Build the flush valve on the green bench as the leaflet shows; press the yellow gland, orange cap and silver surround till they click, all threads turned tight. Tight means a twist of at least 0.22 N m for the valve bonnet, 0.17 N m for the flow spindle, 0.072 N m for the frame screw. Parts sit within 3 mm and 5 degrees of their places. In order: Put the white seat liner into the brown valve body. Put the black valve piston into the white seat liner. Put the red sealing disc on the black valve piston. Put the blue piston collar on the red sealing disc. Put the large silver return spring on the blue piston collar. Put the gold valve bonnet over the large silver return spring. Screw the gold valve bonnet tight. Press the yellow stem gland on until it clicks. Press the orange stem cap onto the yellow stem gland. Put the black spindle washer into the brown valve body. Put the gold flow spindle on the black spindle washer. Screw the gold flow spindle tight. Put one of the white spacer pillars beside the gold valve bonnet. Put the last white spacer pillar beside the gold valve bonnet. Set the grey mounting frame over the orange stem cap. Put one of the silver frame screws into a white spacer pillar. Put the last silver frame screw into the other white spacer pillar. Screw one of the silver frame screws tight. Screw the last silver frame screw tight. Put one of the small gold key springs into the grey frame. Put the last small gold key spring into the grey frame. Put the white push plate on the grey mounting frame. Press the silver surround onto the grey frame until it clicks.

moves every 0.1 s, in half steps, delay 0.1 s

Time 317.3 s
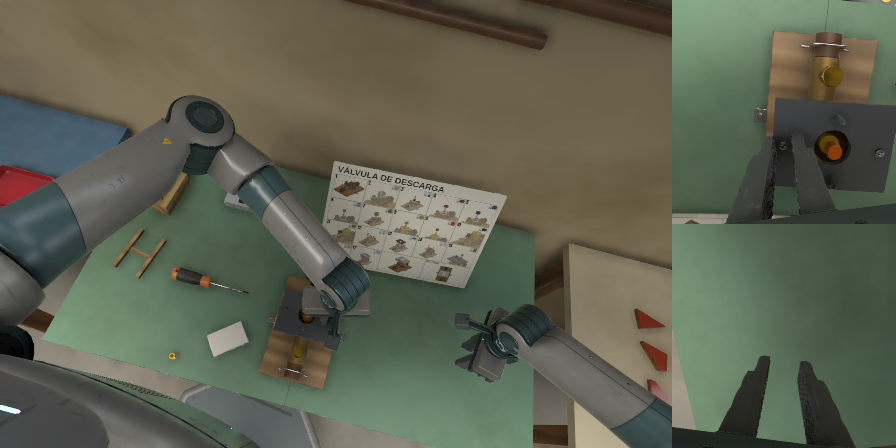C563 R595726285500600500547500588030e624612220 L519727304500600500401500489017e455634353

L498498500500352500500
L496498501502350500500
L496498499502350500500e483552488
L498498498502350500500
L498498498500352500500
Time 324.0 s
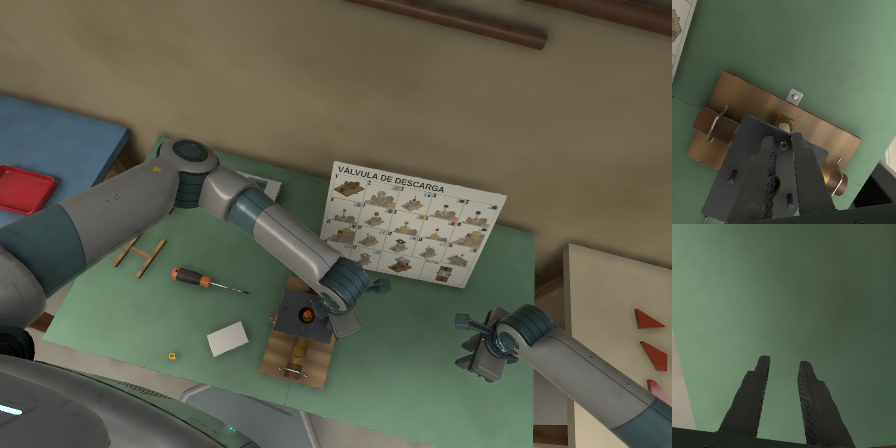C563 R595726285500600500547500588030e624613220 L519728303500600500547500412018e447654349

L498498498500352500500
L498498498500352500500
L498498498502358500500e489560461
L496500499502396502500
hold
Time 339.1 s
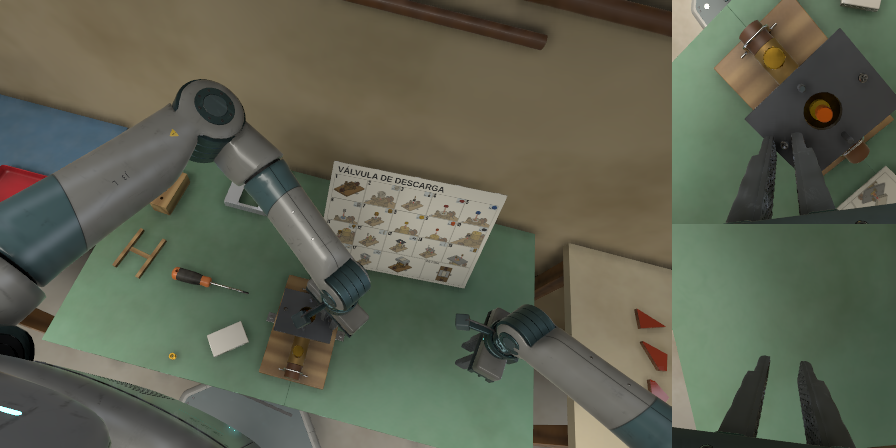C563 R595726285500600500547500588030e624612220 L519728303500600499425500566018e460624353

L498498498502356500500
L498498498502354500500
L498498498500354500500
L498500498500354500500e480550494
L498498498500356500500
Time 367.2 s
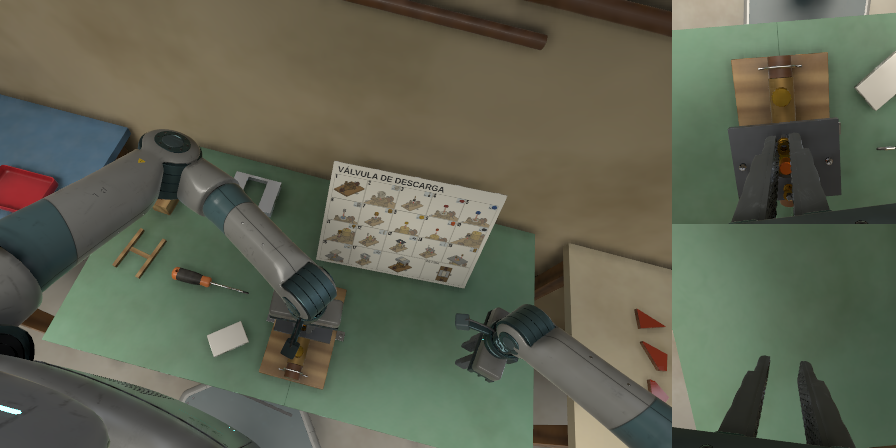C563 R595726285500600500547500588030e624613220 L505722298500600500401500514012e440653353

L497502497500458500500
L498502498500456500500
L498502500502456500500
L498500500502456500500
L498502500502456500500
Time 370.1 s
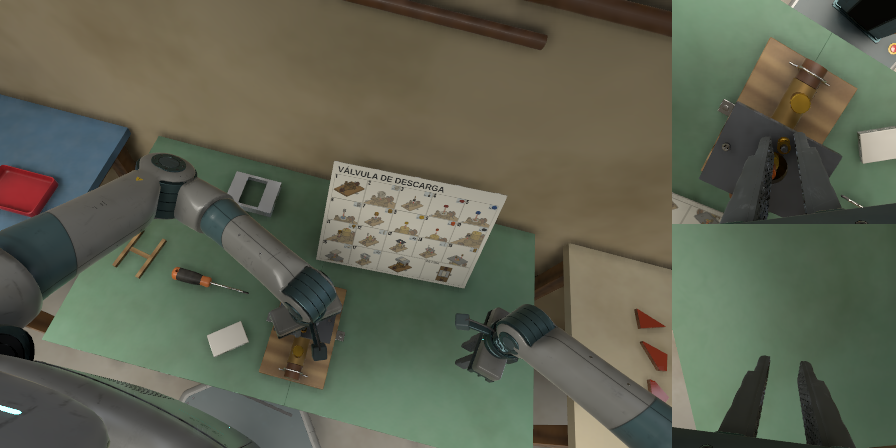C563 R595726285500600500547500588030e624613220 L505726298500600500409500458023e436663348

L456472498500538500500
L449486499500548500500
L444496498500552500500
L444500498500552500500
L444502496500552500500
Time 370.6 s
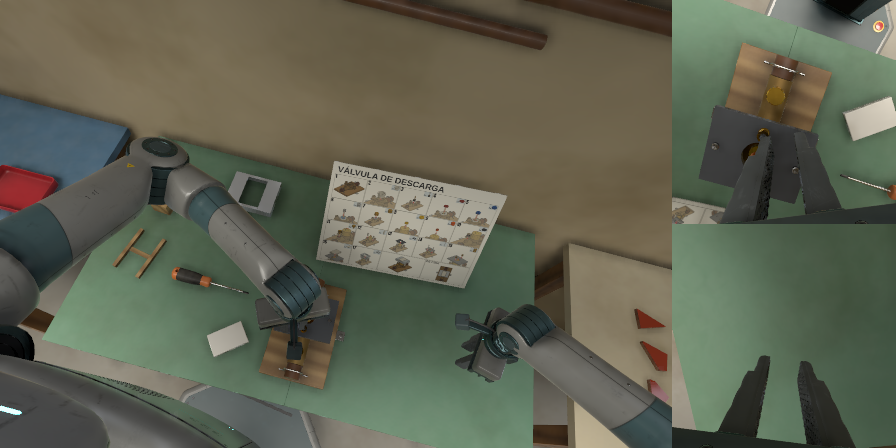C563 R595726285500600500547500588030e624613220 L497720298500600500402500481023e433657353

L444502496500552500500
L444500496500554500500
L442500499500554500500
L444502496498552502500
L444502498500552502500
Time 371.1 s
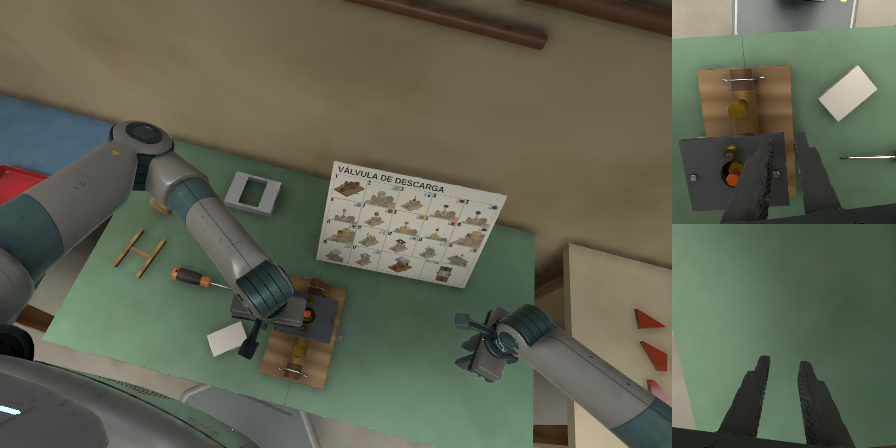C563 R595726285500600500547500588030e624613220 L487721298501600500402500518023e426653357

L444502496500552500500
L444502496500552500500
L442500497500552500500
L442500497498552500500
L444502498500552500500
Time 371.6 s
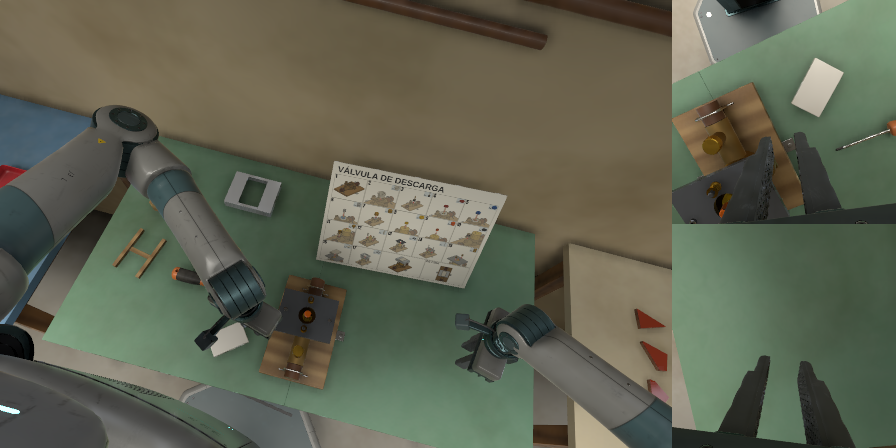C563 R595726285500600500547500588030e624613220 L476721298500600500414500552023e420648360

L444502498500552500500
L444508498500552502540
L444518496500552502540
L448536498500548500540
L456556498500540500520
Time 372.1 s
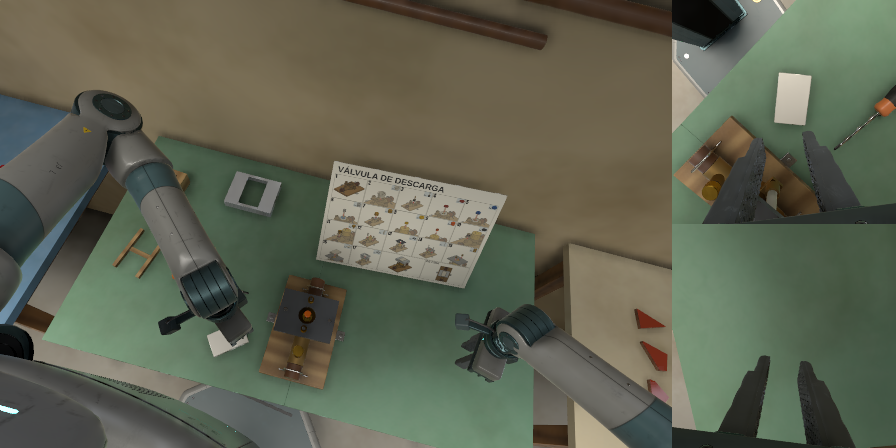C563 R595726285500600500547500588030e624613220 L465723298500600500438500579056e413643363

L467574497498530500500e467530489
L477584499500520500500
L485590497500512500500
L491590498
L496588499
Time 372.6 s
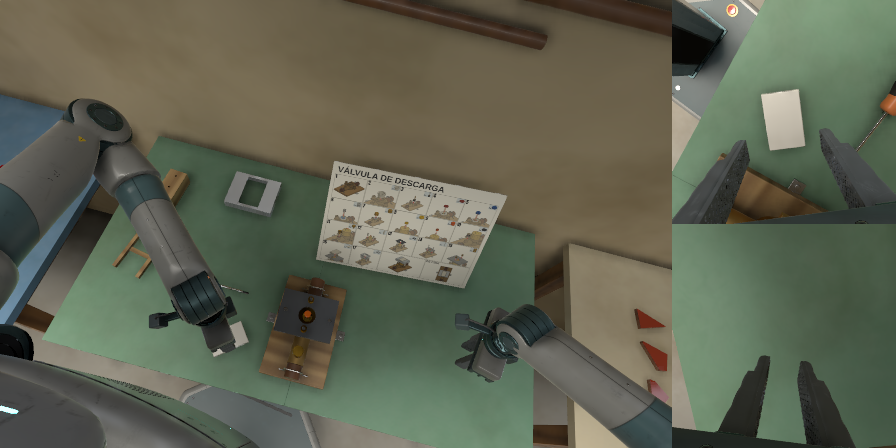C563 R595726285500600500547500588030e624613220 L459737298500600500456500590076e407649361

L498580498
L496562499
L496536499
hold
L498504498
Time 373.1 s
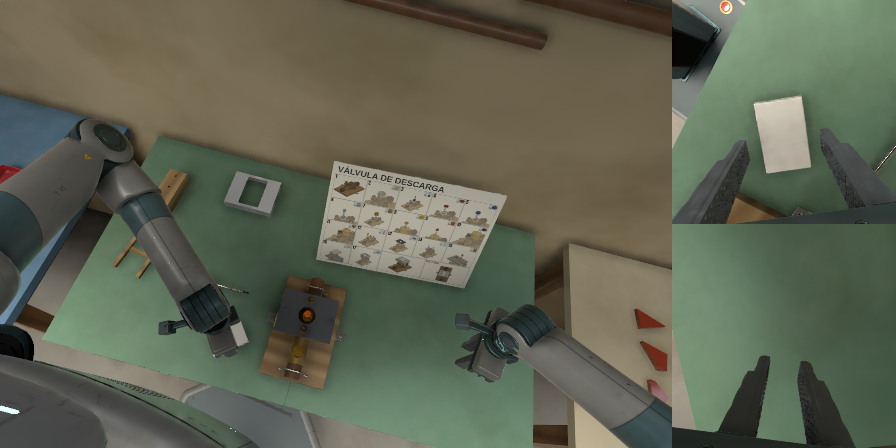C563 R595726285500600500547500588030e624613220 L459751298500600500457500590076e406656357

hold
hold
hold
L498516498
L498532498
L498542498
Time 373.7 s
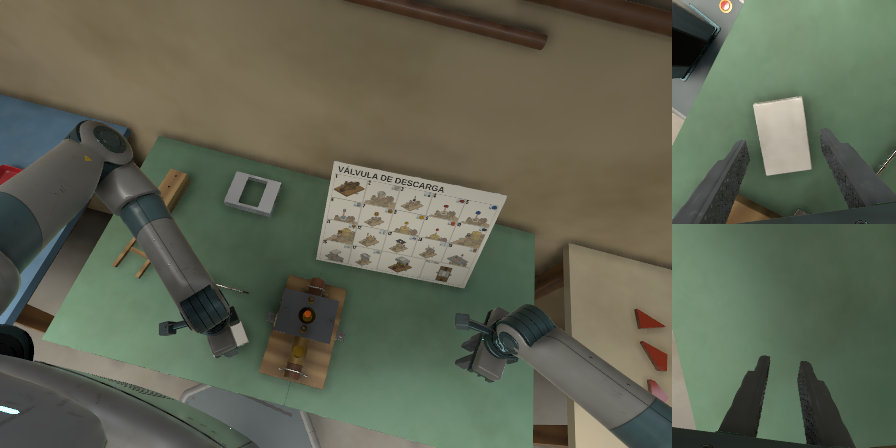C563 R595726285500600500547500588030e624613220 L459752298500600500457500590076e406657357

L498538498
L498526498
hold
hold
hold
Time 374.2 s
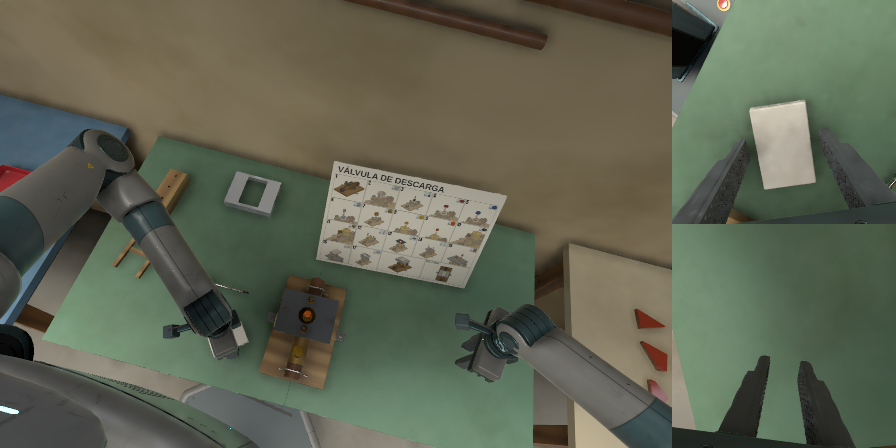C563 R595726285500600500547500588030e624613220 L459759298500600500457500590076e406660355

L498500498500498500460
L498500498500498500460
L498498498500500500460
L498498498500500500490
L498498498500500500490
L500498500500500500490
hold
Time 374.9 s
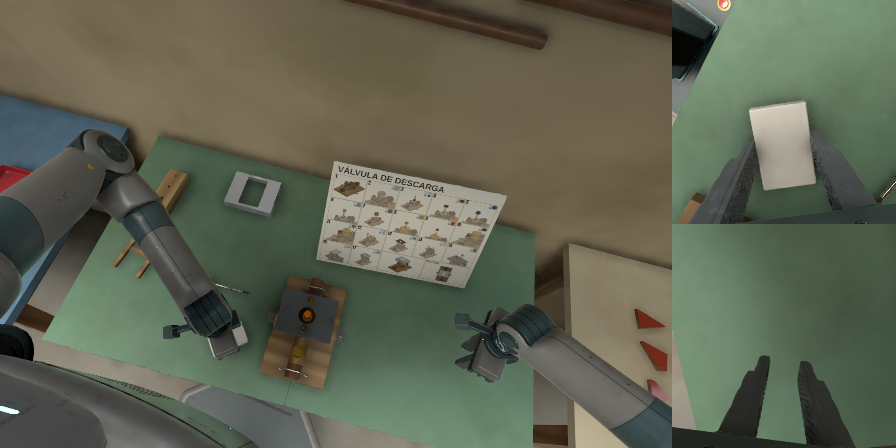C563 R595726285500600500547500588030e624613220 L459759298500600500456500590055e406660355

hold
L498500498
hold
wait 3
L498474498
L498444498
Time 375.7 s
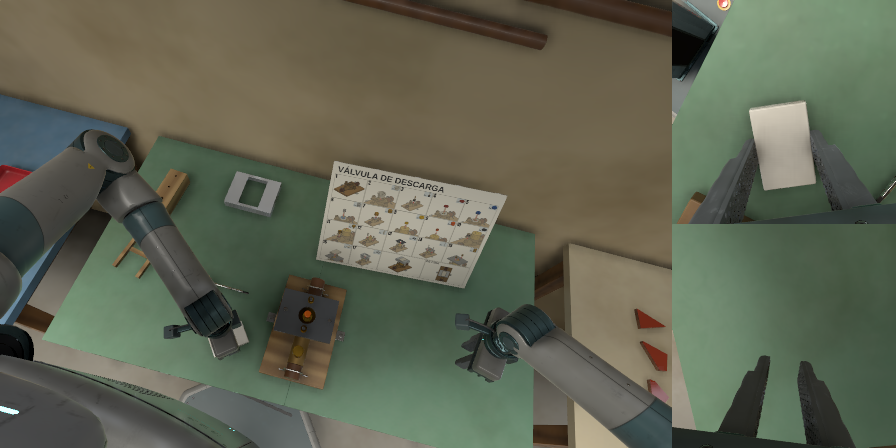C563 R595726285500600500547500588030e624613220 L459759298500600500456500590055e406660355

L498406500
L500378500
L504362499500498500500
L513358501500492500500
L532368505500480500500
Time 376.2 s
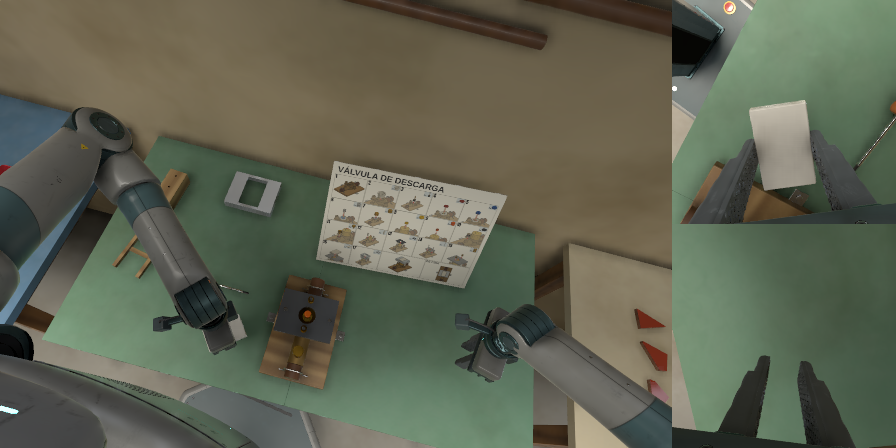C563 R595726285500600500547500588030e624613220 L460739298500600500456500590055e407651360

L554386510500470500500
L575418514500460500500
L586448515500454500500
L592472516500450500500e555504491
L592486518500448500500
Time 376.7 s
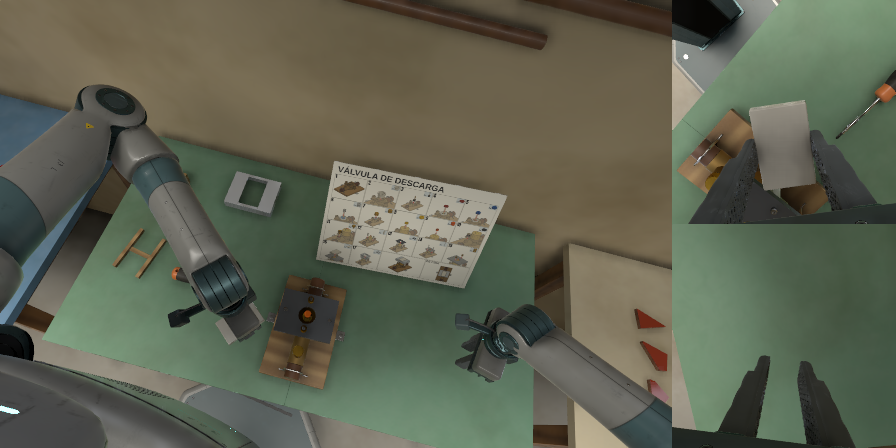C563 R595726285500600500547500588030e624613220 L472721300500600500436500577055e416641364

L592492518500448500500
L592494518500448498500
L594494517500450498500
L594494517502450498500
L592494516502450500500
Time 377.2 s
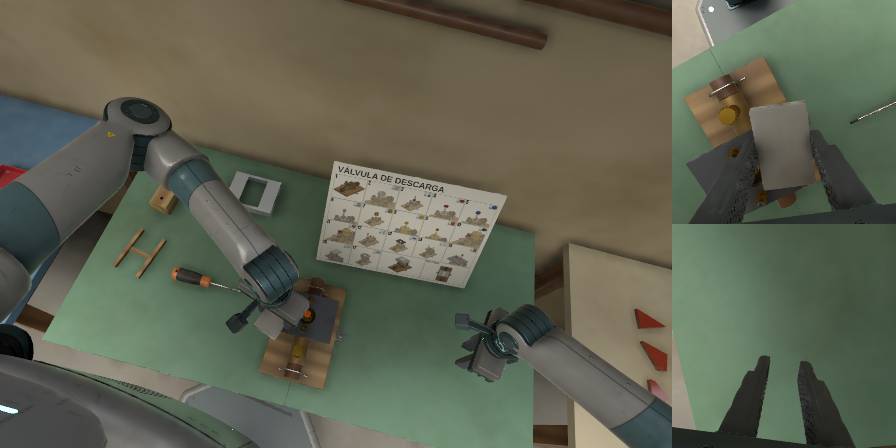C563 R595726285500600500547500588030e624613220 L491719304500600500413500550055e427644361

L586496515502454500500
L566506511500462498500
L545516508500474498500
L524516505
L509510502
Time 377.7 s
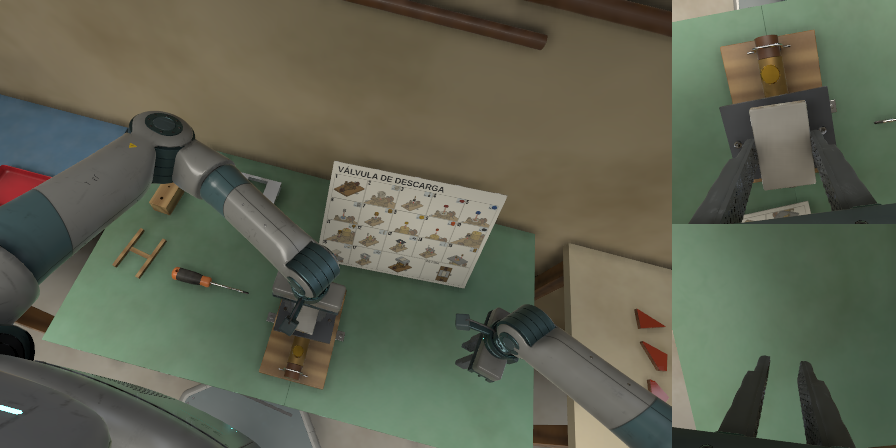C563 R595726285500600500547500588030e624613220 L506721306499600500403500525055e437646357

hold
hold
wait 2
L496498499500498500500
L495498497500496500500
L495502497
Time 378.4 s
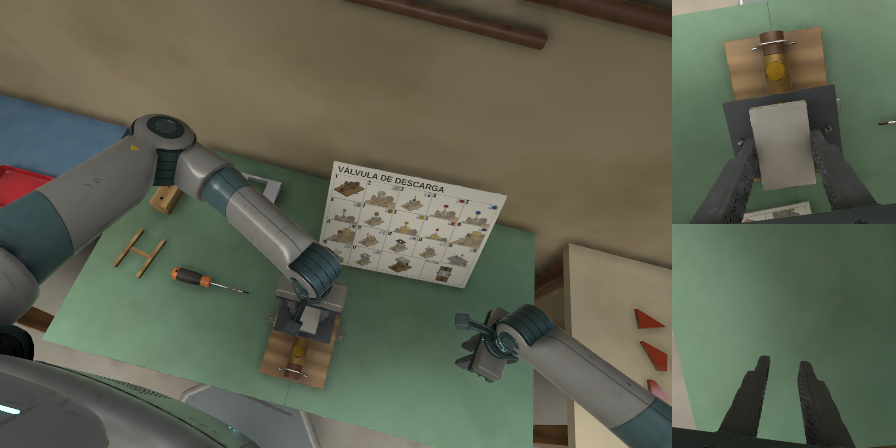C563 R595726285500600500547500588030e624613220 L507722307500600500403500523055e438647356

L495504497
L498506498
hold
L498502498
hold
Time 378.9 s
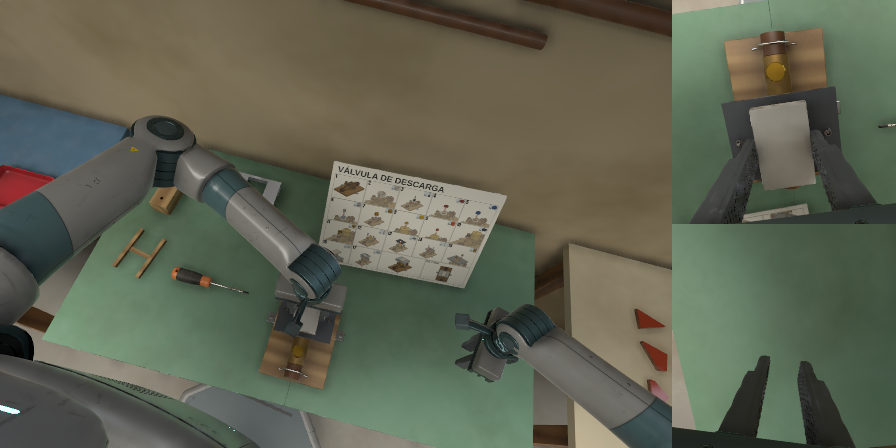C563 R595726285500600500547500588030e624613220 L506723307500600500402500522055e438648356

L497502497
L498502498
L498502500
hold
L496502501
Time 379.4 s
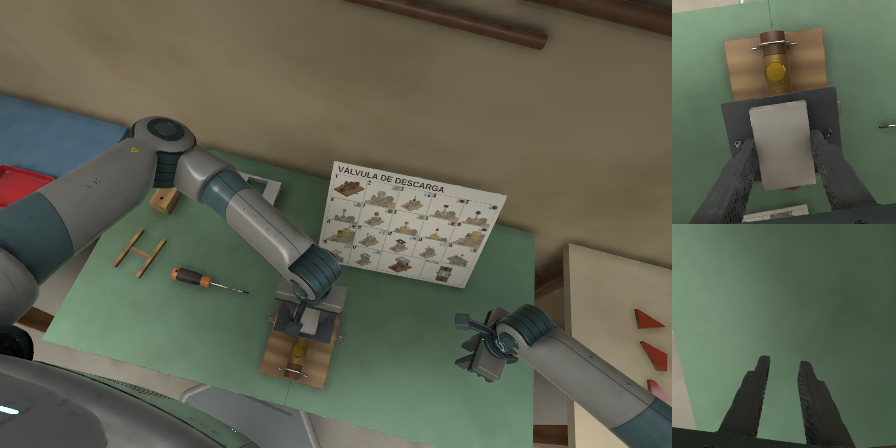C563 R595726285500600500547500588030e624613220 L506723307500600500402500521055e438648356

L496502499
L496504499
L498504498
hold
hold
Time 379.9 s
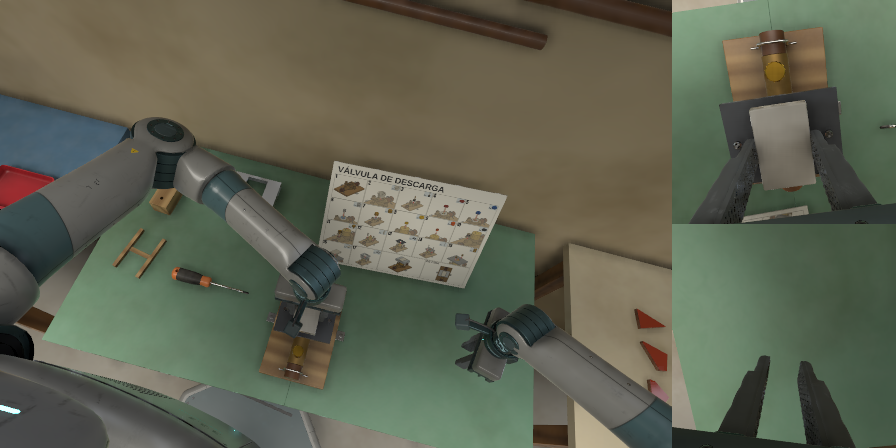C563 R595726285500600500547500588030e624613220 L506724307500600500402500522055e437649356

L498500498
hold
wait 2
L498498498500500500510
hold
hold
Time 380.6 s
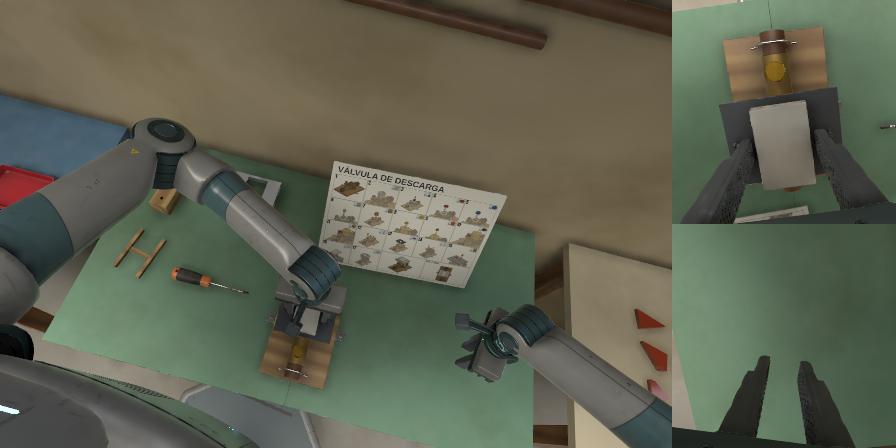C563 R595726285500600500547500588030e624613220 L506724307500600500402500522065e437649355

hold
L498486498
L496464501
L489448515500492500500
L475448543500478500500
L462468568500466500500
